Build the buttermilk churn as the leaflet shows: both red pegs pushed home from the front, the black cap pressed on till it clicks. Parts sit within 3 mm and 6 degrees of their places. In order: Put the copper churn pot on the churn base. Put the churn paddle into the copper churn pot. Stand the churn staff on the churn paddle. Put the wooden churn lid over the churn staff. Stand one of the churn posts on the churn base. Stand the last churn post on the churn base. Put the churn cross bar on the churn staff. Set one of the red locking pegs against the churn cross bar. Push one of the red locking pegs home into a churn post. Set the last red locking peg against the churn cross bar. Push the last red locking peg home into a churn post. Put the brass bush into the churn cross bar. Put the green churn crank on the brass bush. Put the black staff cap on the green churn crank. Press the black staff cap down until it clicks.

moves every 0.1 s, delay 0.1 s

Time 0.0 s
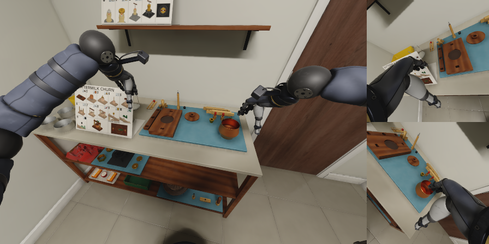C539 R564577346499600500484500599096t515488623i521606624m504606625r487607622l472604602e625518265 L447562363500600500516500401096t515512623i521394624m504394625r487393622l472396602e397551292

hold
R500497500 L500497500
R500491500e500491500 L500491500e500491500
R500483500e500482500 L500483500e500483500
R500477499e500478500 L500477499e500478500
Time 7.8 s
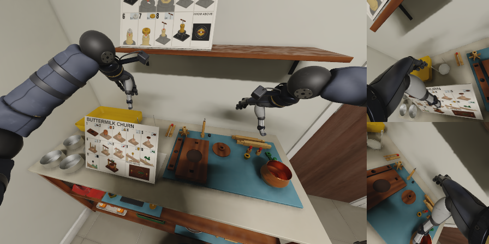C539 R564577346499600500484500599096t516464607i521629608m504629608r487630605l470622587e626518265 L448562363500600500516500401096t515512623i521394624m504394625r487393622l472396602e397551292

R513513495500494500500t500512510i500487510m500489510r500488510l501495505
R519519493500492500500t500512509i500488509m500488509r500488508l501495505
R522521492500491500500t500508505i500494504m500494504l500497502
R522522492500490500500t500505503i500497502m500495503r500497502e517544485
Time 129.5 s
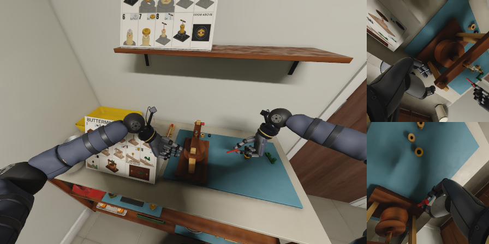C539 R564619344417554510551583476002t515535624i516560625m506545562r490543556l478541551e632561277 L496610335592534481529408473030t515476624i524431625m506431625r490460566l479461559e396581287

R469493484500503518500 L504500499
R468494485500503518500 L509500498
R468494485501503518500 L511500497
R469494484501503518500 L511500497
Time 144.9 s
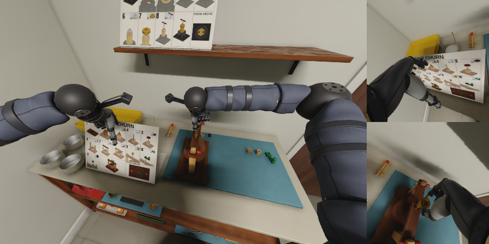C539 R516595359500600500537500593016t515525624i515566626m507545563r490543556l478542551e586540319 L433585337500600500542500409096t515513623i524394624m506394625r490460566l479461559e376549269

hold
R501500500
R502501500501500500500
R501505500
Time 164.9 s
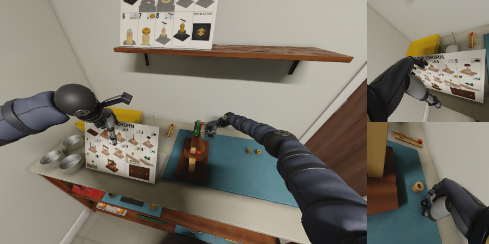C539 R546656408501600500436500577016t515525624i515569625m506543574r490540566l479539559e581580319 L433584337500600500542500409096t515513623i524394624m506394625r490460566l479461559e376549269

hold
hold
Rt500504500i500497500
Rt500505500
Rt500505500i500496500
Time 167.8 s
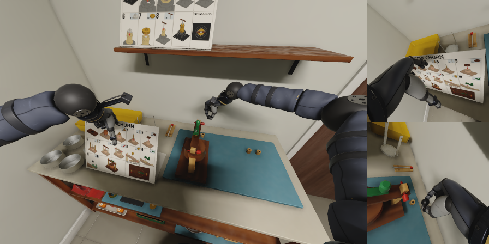C539 R536604391500600501447500585004t515534624i515563625m507545563r490542557l479541551e602543311 L433584337500600500542500409096t515513623i524394624m506394625r490460566l479461559e376549270

R476466463499508501500t501513496r500501499
R476467464499508501500
R476468465499508500500e494476495
R477472466499507500500e492476496
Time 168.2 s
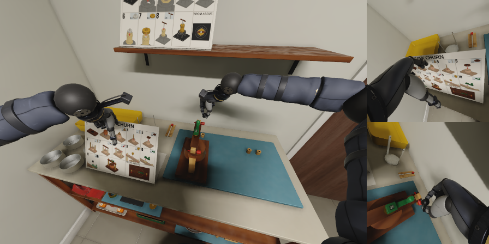C539 R525589374500600501458499591004t515534624i515563625m507545562r490542556l478542551e603534307 L433584337500600500542500409096t515513623i524394624m506394625r490460566l479461559e376549270

R481486471499506500500
R486501478500505500500
R491518486500503500500
R495529492499502500500
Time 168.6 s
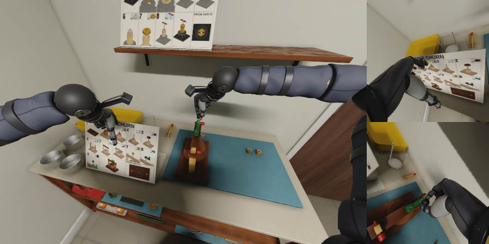C539 R517582362500600501467499594004t515534624i515563625m507545562r490543556l478542551e601527307 L433585337500600500542500409096t515513623i524394624m506394625r490460566l479461559e377549270

R497531497
R499525499e497507505
R500514499
hold
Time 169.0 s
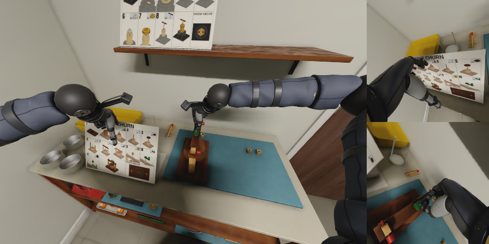C539 R516593359500600500469500595004t515534624i515563625m507545562r490543556l478542551e599530309 L433585337500600500542500409096t515513623i524394624m506394625r490460566l479461559e376549269

hold
hold
R501501500501500500500
R501502500
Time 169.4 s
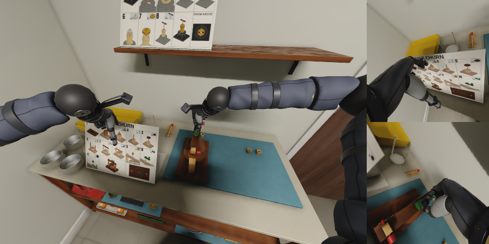C539 R516596359500600500468500595004t515534624i515563625m507545562r490543556l478542551e599531309 L433585337500600500542500409096t515513623i524394624m506394625r490460566l479461559e376549270

R501505499501500501500
R500507499
R500509500500500500500
R500508500
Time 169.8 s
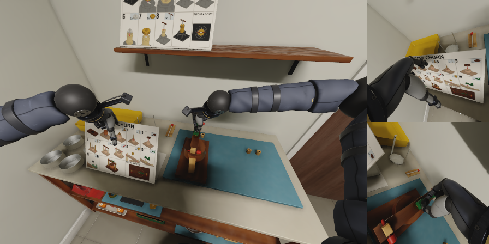C539 R516598359499600501468498595004t515534624i515563625m507545562r490543556l478542551e600532309 L433585337500600500542500409096t515513623i524394624m506394625r490460566l479461559e376549270

R500505500
hold
hold
Rt500507498i501493498
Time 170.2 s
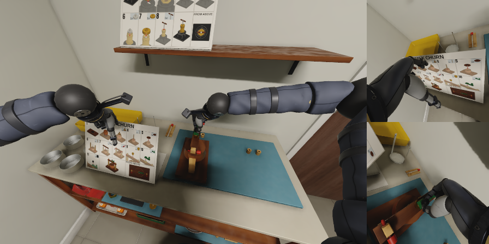C539 R516600359500600501468499595004t515534624i515563625m507545562r490543556l478542551e599533310 L433585337500600500542500409096t515513623i524394624m506394625r490460566l479461559e376549270

Rt500501500i500499500
Rt500498500i500501500
Rt500497500i500503500
Rt500496500i500504500
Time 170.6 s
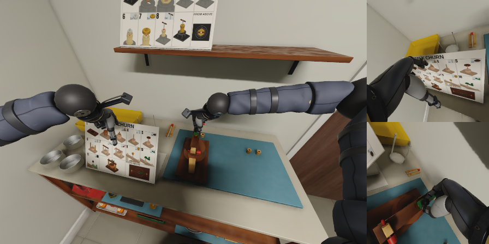C539 R516600359500600501468499595007t515532624i515564625m507545562r490543556l478542551e599533310 L433585337500600500542500409096t515513623i524394624m506394625r490460566l479461559e376549270

Rt500493500i500505500m500499503r500499502l500499501
Ri500503500m500499507r500498506l500498505
Ri500501500m500499508r500499505l500499504
Rm499500506r500499503l500499503
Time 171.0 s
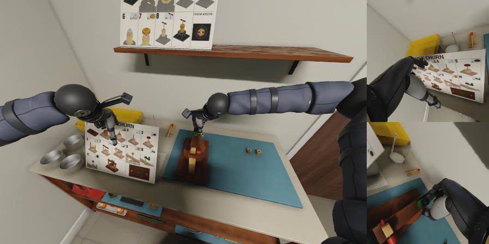C539 R516600359500600501468499595015t515526624i515569625m507544567r490541559l478540554e599533310 L433585337500600500542500409096t515513623i524394624m506394625r490460566l479461559e376549270

Rm499500505r500500502l501499504
Rm500500502l501499504
Rm500500502r500500502l501500504
Rr500500502l500500502
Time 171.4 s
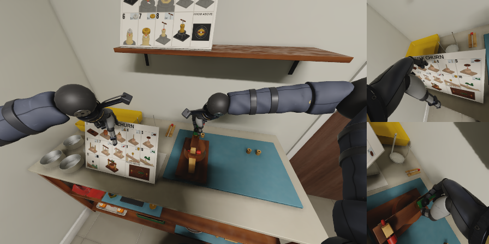C539 R516600359500600501468499595016t515525624i515569625m506543573r490541563l479539559e599533310 L433585337500600500542500409096t515513623i524394624m506394625r490460566l479461559e376549270

hold
R500495500m500500501r500500502
R500487500
R500485499502500501500r500500502
R501488498505500501500
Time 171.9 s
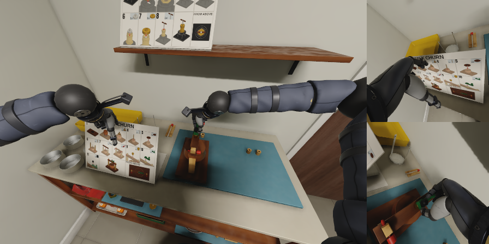C539 R516597359500600501468499595016t515525624i515569625m506543574r490541565l478539560e600532309 L433585337500600500542500409096t515513623i524394624m506394625r490460566l479461559e376549269

R502491498509500502500
R502494499511500504500
R501497498510500504500e508503495
R501498498508500503500
